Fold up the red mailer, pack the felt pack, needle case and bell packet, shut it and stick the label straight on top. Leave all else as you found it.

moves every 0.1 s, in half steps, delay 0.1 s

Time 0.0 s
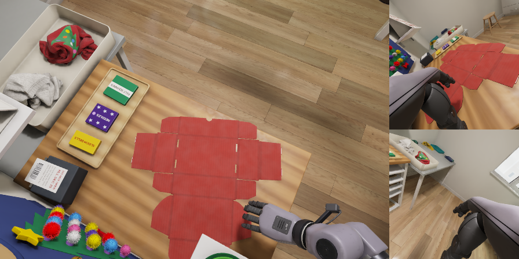C571 R563668467500600500411500546096t515488623i526605624m505606625r484606622l460602603e643651411 L547699251500600500589500454096t515512623i526395624m505394625r484394622l460398603e618621181

hold
Lm500502500
Lm500519499r501511501l500502501
Lm500544485r504542494l505524507
Li500501500m500555462r505563467l511553495
Lm500542456r504551447l512561467
Lm500518468r501523457l507539453
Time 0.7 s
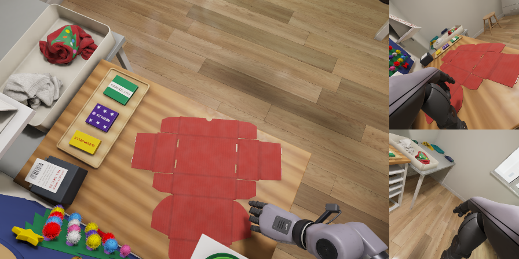C571 R563668467500600500411500546096t515488623i526605624m505606625r484606622l460602603e643651411 L547699251500600500589500454076t515512623i526396625m505447600r489449604l469438606e618621181

Lr500504478l502511465
Lm500501494r500501493l499498485
Lm500501496r500500495l500499494
Rm500498500
Rm500481499r501490501l500498501 Lm500500498
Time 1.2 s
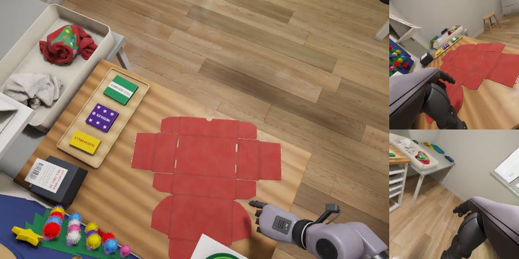C571 R563668467500600500411500546096t515488623i526605624m505606625r484606622l460602603e643651411 L547699251500600500589500454071t515512623i526396624m505457576r489460567l473462561e618621181

Rm500456485r504458494l505476507 Lr500500499
Rm500444462r505437467l511447495
Ri500499500m500458456r504448447l512439467
Rm500482468r501477457l507461453
Rr500496478l502489465
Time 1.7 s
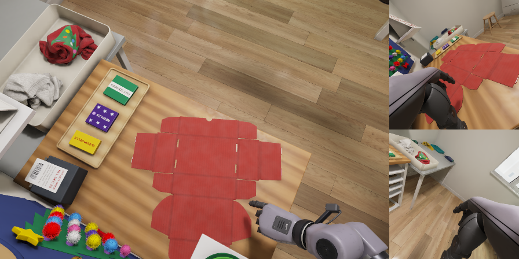C571 R563668467500600500411500546072t515488623i526604625m505545585r489540581l473540587e643651411 L547699251500600500589500454071t515512623i526396624m505457574r489460566l473462560e618621181

Ri500501500m500499494r500499493l499502485
Rm500500496r500500495l500501494 Li500501501
R499510483500490500500 L493494515502508501500t500497501i499508501
R496526457499476502500m500500498r500501498 L484488537502520501500t500493501i499511501
R492538436501464503500 L480480558504530500500t500490501i499513500
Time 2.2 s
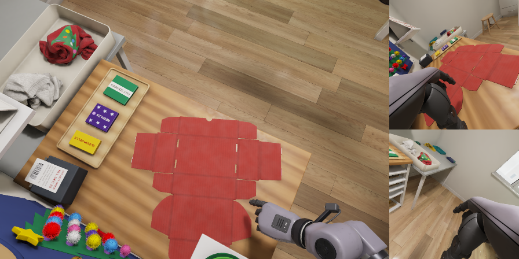C571 R563669464500600500409500542072t515488623i526605624m505544575r489540567l473538560e644651410 L546698253500600501587501451067t515511623i525401626m505457574r489460566l473462560e617621182

R494540430500460504500 L483476569508534503500t500489500i499511495
R493538428499460506500 L487474570508536505500t500490498i499510491
R496536427497462505500 L493474571507538507500t500490493i499510487
R499532426496462507500 L497476569507540507500t500489489i499509488
R498530423496462507500 L499478566507540507500t500490486i500504493
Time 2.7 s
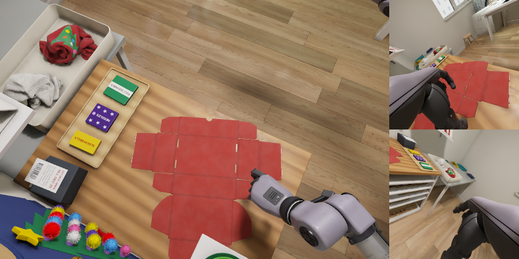C571 R561679446496600499400496508072t515488623i526605625m505544574r489540566l473538560e649657403 L543692271497600507567507426040t515493620i524420614m505457574r489460566l473462560e618637191

R501530423496462507500 L504482561506538506500t500490490i500504497
R501528418496462507500 L509484557504540505500t500496495i500503500
R506528419496460507500 L511490554502540504500t500496499
R510526419496460507500 L513496548502540504500t500498499i500503499
R516526418497462505500 L518504544501540503500t500497500i500501500
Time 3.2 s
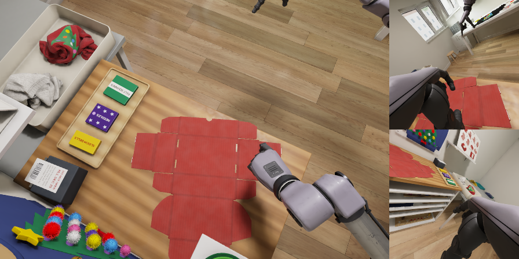C571 R561686425491599494404490474072t515488623i526605625m505544574r489540566l473538560e652662396 L545688286496599512537513408026t515482609i523426610m505457574r489460566l473462560e616651205

R519526420495462504500 L519510538498538499500
R525526419495462504500 L518516532498538496500t500499500
R530522422497462505500 L515520528499538494500
R534522422497462505500 L512522526499540494500
R537520422497462505500 L506522528501540494500
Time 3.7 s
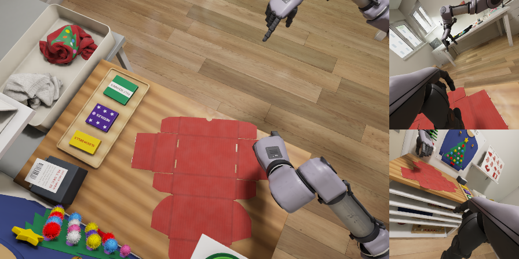C571 R566692404489599489419485443072t515488623i526605625m505544574r489540566l473538560e656666386 L550692295501599512503512401024t516480608i523427610m505457574r489460566l473462560e614661220

R539518425497462508500 L495520530505538496500
R542516425497462508500 L487518532508536498500
R533512443499470506500 L481512535514536500500
R516504475 L474506538519534500500
R502500497 L475500529515524502500
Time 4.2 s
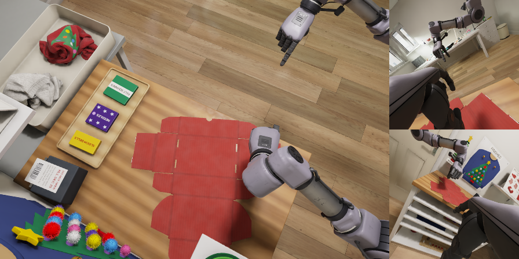C571 R575696386487598484441480422072t515488623i526605625m505544574r489540566l473538560e661669375 L548696304508598518470519406024t516480608i523427610m505457574r489460566l473462560e605667235

R499500502498500499500 L486500515509510501500
L499500502
L502502497500500500500
L500500500
hold
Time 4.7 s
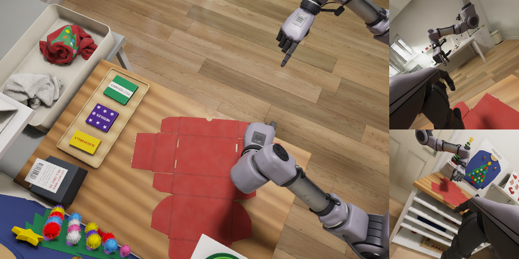C571 R575696386488598484441479422072t515488623i526605625m505544574r489540566l473538560e661669375 L546696307509597523463524410024t516480608i523427610m505457574r489460566l473462560e599667238

B501499502
B502496507
B504492514
B506488522
B508484530
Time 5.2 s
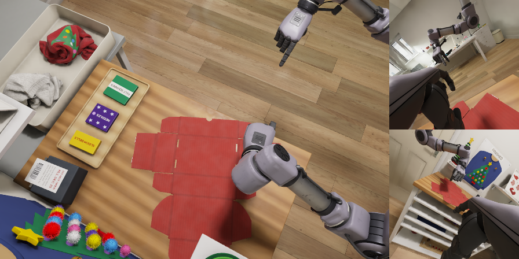C571 R573696386488598483443479421072t515488623i526605625m505544574r489540566l473538560e660669377 L546696306509597523465524409024t516480608i523427610m505457574r489460566l473462560e600667239

B510481536
B512477543
B514473550
B516470556
B518467561
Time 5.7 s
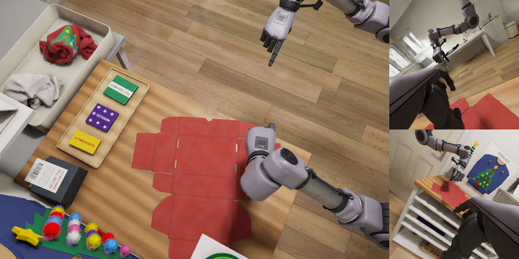C571 R561696388491598482455479413072t515488623i526605625m505544574r489540566l473538560e649669390 L546696305505597524479524405024t516480608i523427610m505457574r489460566l473462560e610667245

L500500500 B520464567
B521463570
B523460575
B525458579
B526457582
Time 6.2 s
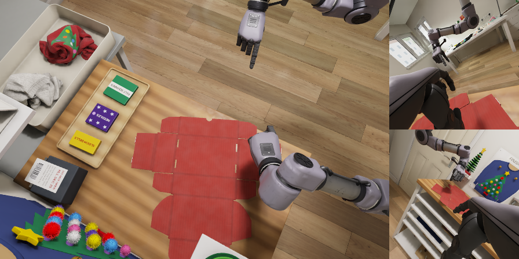C571 R541696386496598480478479405072t515488623i526605625m505544574r489540566l473538560e626669409 L547696301499597524504524403024t516480608i523427610m505457574r489460566l473462560e623667259

B526456586
B526455586
B526454587
B527454587
B527454588
